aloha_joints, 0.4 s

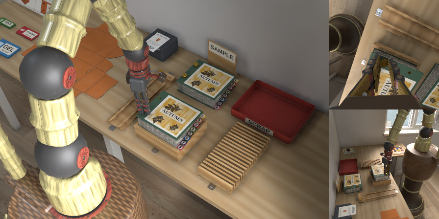R joints -18 14 40 103 1 23 -97, 471 144 923, 0 0 -100, 91 42 0, 19. Torso joints 319. Base. Camera -253 -620 2075, 49 45 -75, 61 -79 -8
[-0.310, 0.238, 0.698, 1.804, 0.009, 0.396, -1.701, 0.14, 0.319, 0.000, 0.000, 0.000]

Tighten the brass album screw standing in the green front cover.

[-0.313, 0.235, 0.701, 1.803, -0.002, 0.399, -0.888, 0.07, 0.319, 0.000, 0.000, 0.000]
